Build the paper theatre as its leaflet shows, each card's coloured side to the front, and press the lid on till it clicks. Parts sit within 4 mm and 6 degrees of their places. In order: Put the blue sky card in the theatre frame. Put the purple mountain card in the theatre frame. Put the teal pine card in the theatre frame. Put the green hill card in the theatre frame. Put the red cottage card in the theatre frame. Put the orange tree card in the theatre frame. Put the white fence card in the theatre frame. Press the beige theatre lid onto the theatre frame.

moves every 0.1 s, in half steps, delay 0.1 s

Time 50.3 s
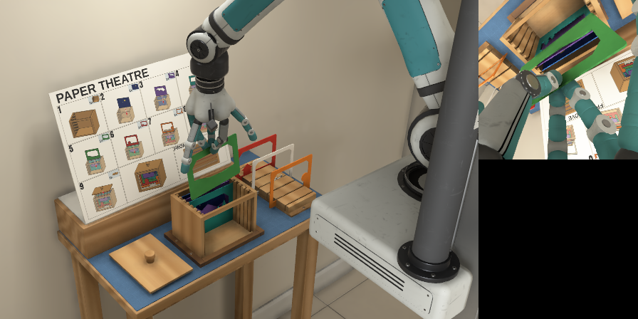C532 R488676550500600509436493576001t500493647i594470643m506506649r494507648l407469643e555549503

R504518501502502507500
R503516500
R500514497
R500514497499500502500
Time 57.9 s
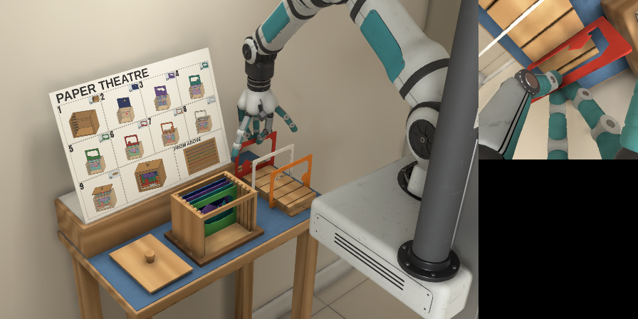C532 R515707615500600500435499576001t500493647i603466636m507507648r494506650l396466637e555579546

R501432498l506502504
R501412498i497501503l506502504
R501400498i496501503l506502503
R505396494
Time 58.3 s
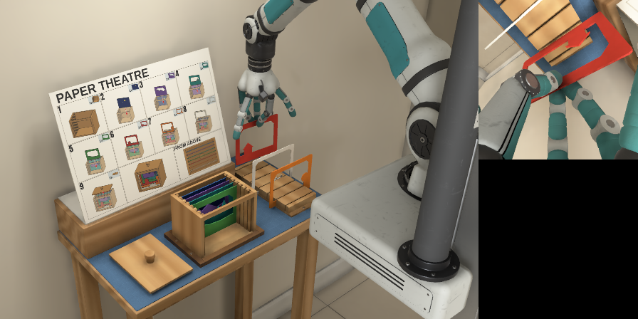C532 R515691615500600501435499576001t500493647i599468640m507507648r494506650l404469641e557572542

R509396484501500498500i495502503r507492495
R513420460
R510456427501500498500
R496486405503500500500
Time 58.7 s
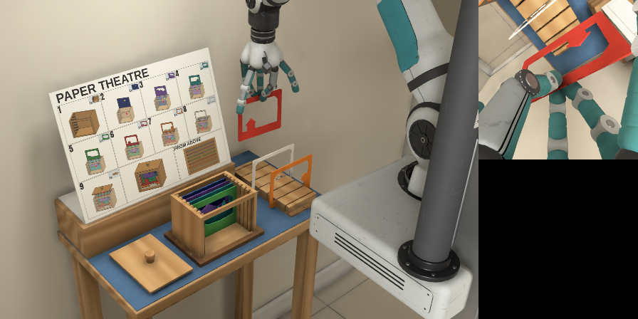C532 R517673609500600502435499576001t500493647i594470643m507507648r494506650l407470643e562561533

R476496399503500500500
R462500401503500500500
R456502405501500498500
R455502406501500498500
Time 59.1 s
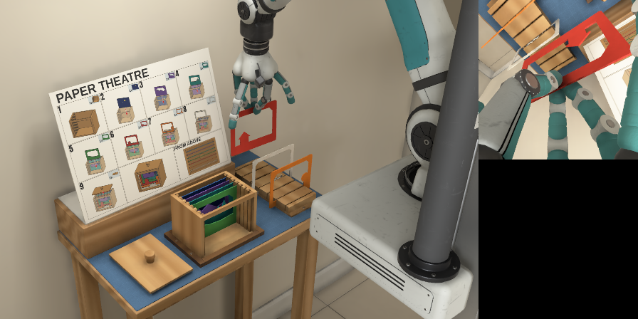C532 R511672588500600505435497576001t500493647i594470643m507507648r494506650l407470643e563552520

R454500405503500500500
R455500404503500500500
R456500405503500500500t500505497r507491494
R457502408503500500500
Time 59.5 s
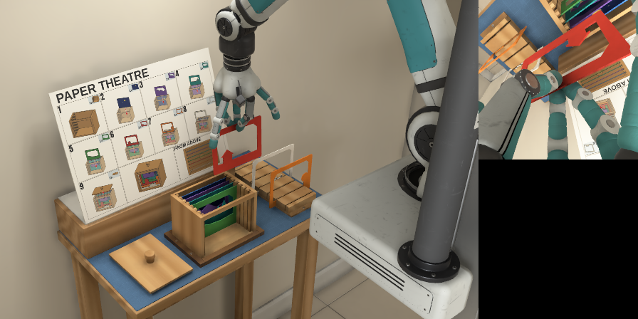C532 R501673568502600507435496576001t500493647i594470643m507507648r494506650l407470643e560549510

R457504408
R464506421502500501500
R475508444
R487508468
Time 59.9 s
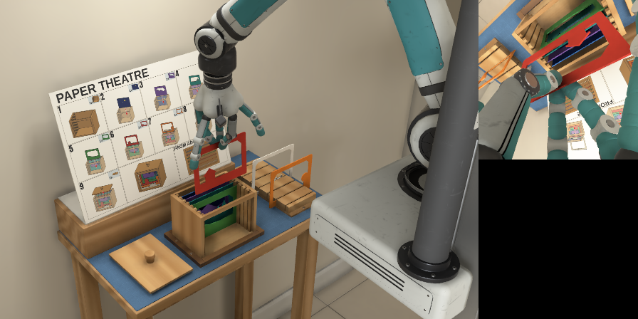C532 R492674550502600509435494576001t500492647i594470643m507506648r494506650l407470643e558547503

R497504488
hold
R503498500
hold
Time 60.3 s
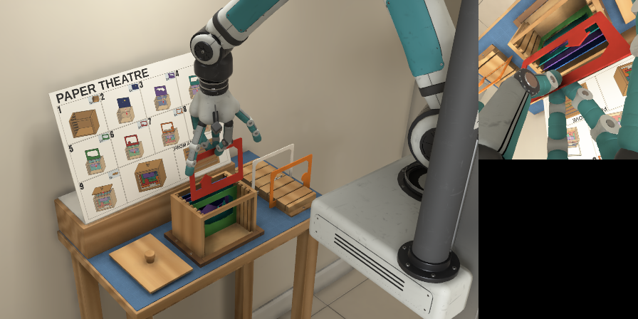C532 R491675547502600509435494576001t500492647i594470643m507506648r494506650l407470643e557547502

R503500500
R502504501506496499500
R502506501508494499500
R501508498511496498500
R503506500508498499500
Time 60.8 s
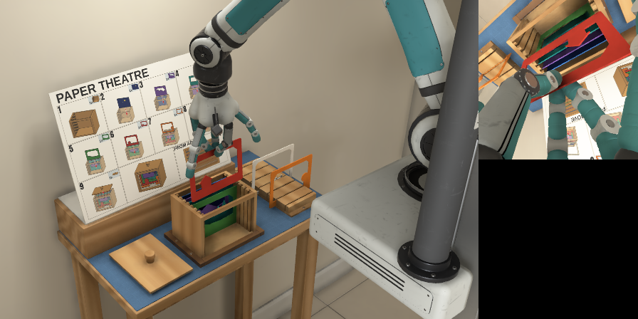C532 R490676548502599512433492574001t500492647i594470643m507506648r494506650l407470643e556548501

hold
hold
hold
hold
R503508500
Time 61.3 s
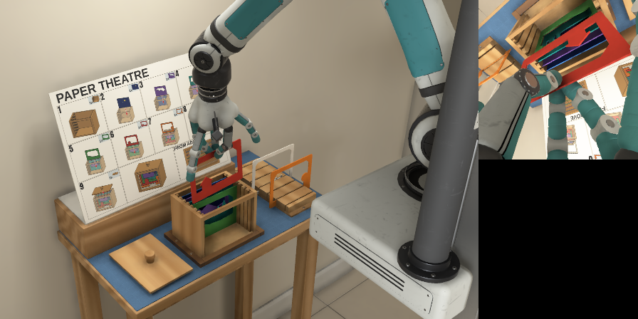C532 R490677548503599516433490573001t500492647i594470643m507506648r494506650l407470643e556548501

R503516500
R501518498502500501500
R501514496
R502514497499500502500
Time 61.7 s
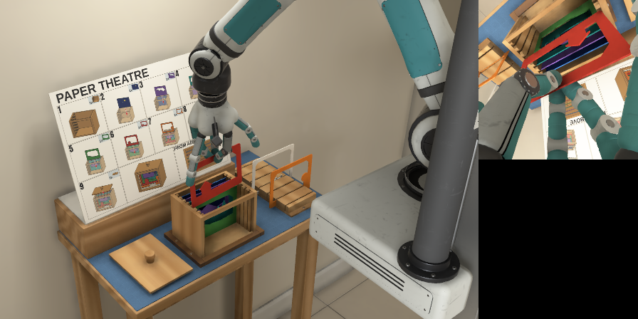C532 R490681548502599516433490573001t500492647i594470643m507506648r494506650l407470643e554549502

R506516502496500505500
R508518506495500506500
R510518507495500506500
R509510504
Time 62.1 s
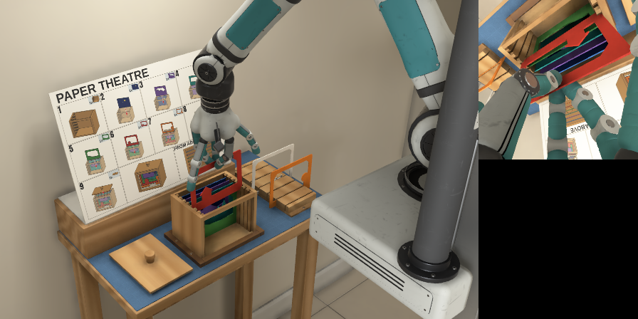C532 R491685548499599514433489574001t500492647i594470643m507506648r494506650l407470643e553550503

hold
hold
R503498500
R503502500
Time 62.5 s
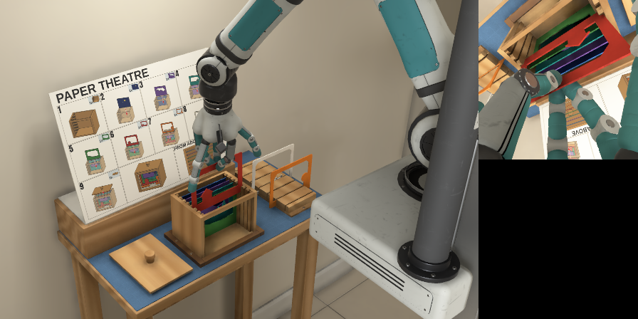C532 R491686548498599513433489574001t500492647i594470643m507506648r494506650l407470643e553550504

R504514501499498502500
R506530502498498503500
R506552502498500503500
R504568501
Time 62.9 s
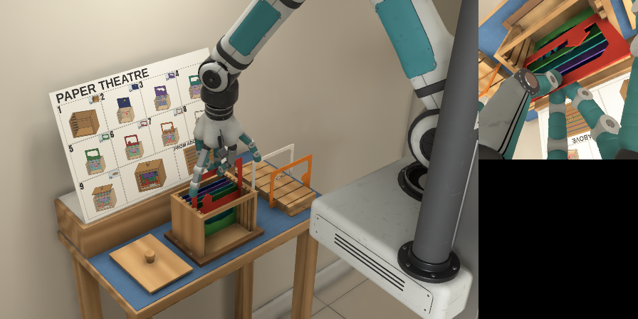C532 R491690549497599512433489573001t500492647i594470643m507506648r494506650l407470643e552551505

R503566500
R503552500
R503534500
R503520500
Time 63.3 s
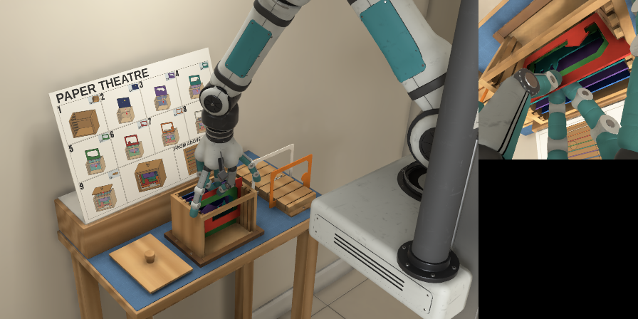C532 R492704549497599511433490573001t500492647i594470643m507506648r494506650l407470643e544557510

hold
hold
hold
R503498500
Rt500503499m495496497r505493496
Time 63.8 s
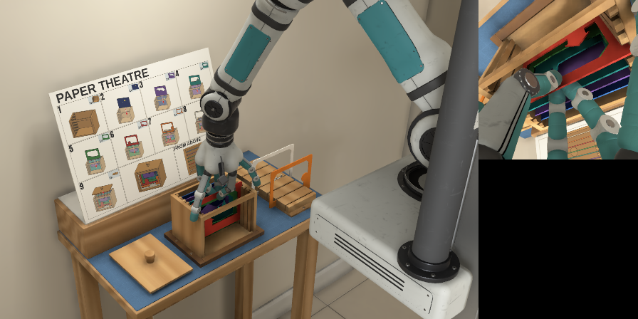C532 R492706549497599512433489573001t500492647i594470643m507506648r494506650l407470643e543559511

Rt500501500m498499499r502498499
Rt500500499m500501500r500501499
Rt500500499m501501500r500501498
Rt500499499r499501498
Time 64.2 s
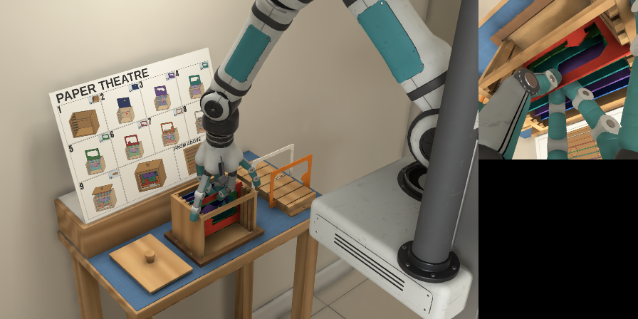C532 R492706549497599512433489573003t500491647i594470643m507507649r493507650l407470643e543559511

Rt500499500m501501500r499501499
Rt500497500m502502499r498503499
Rt500494500i506498496m503505499r497506499l493498496
Ri512496492m502504499r498505499l489497494
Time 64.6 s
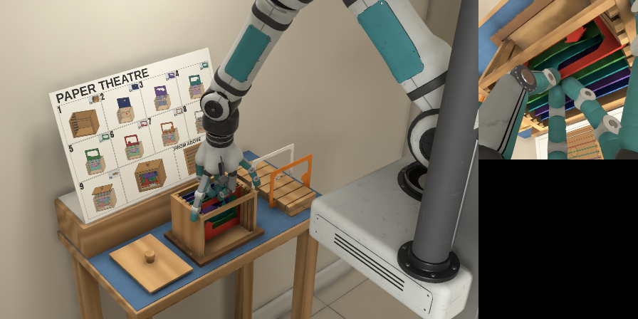C532 R492706549497599512433489573007t500489647i594470643m508509648r492508648l407470643e543559511

Rt500497500i513496491m501503500l489496493
Ri511496492m499501500r500501500l488496491
Ri508497494l491497493
Ri506498495
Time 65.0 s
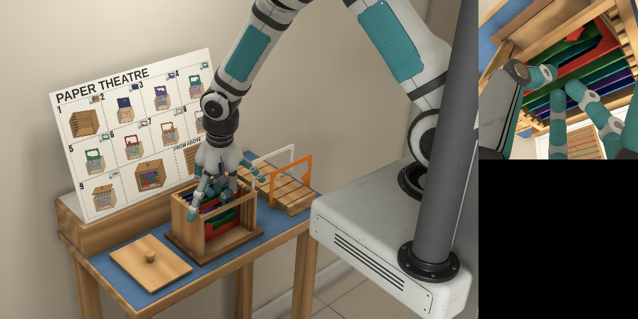C532 R492706549497599512433489573015t500485647i608465634m509512647r491512647l393465634e543559511

Rl496499497
R503494500l498499498
R503478500i503499497
R509462504497500500500
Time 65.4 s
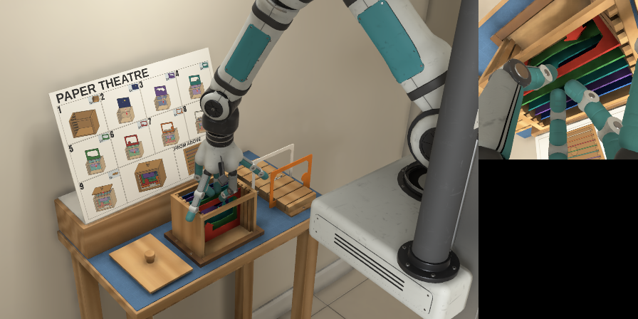C532 R492705549497599512433489573015t500485647i610464632m509512647r491512647l388464630e543559511

R532458524
R555462546496502499500
R570476560494502498500i502499498
R575488566
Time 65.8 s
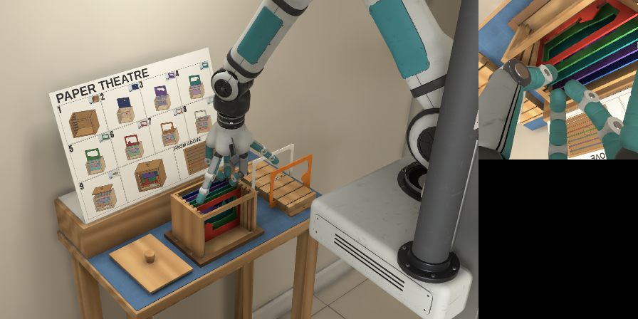C532 R499697555497600509434491574015t500485647i612464630m509512647r491512647l388463629e550554511

R577496568497500498500i501500499
R580498567497502498500
R580498567496502499500
R580498567496502499500
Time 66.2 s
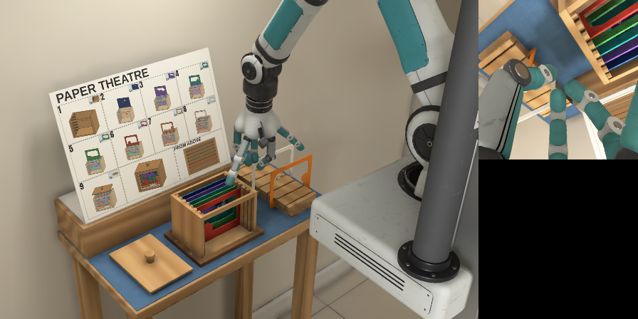C532 R515696570498600506434495575015t500485647i613464629m509512647r491512647l388463629e557553518

R578500566497502498500
R576506565497500498500
R570522560497500498500
R557538550497502498500
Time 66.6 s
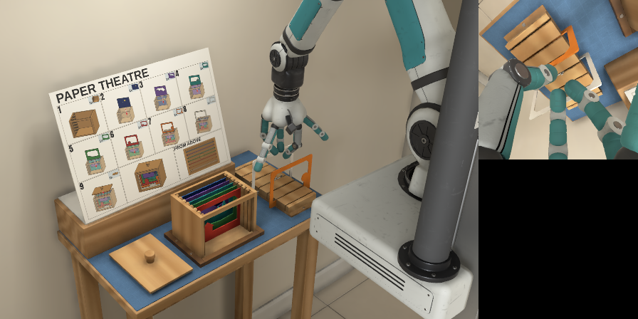C532 R531698584499600502434498575015t500485647i613464629m509512647r491512647l388463629e564555526

R534544528
R513544510
R503538500500500500500
R501530498
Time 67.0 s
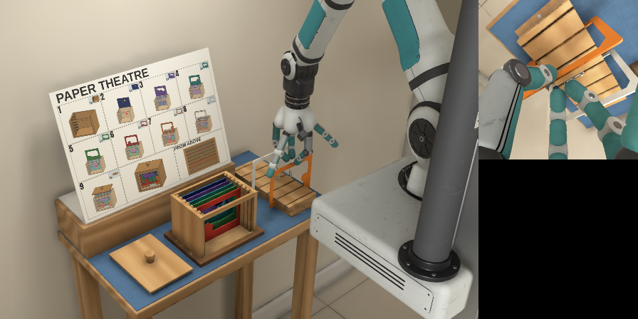C532 R537707589500600501435499576015t500485647i613464629m509512647r491512647l388463629e565561535

R501516498
R501504498500500500500
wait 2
Rt500502500m498498500r502498500
Rt500506500m496495500r504495500
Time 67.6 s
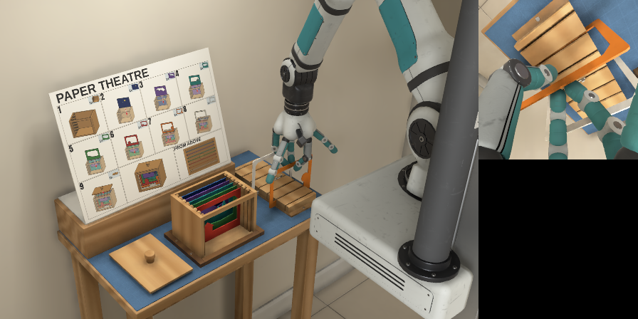C532 R537710589500600500435500576014t500485647i613464629m509512647r491512647l388463629e564564537

hold
Rt500506500m496494499r504495499
Rt500506499m495493501r505493501
Rt500502499
